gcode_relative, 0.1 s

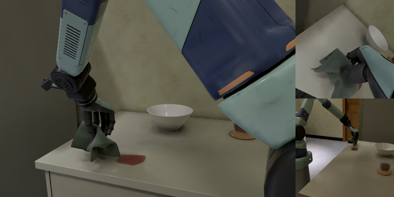R 370 478 828, 1 0 -100, 100 3 1, 0, tips 19 49 120, 24 63 127, 4 55 124, -12 52 122, -28 54 109. Camera -214 98 1096, 92 33 -22, 33 -94 -1

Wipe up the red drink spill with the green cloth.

G91 G1 X-3.0 Y-11.6 Z-0.3
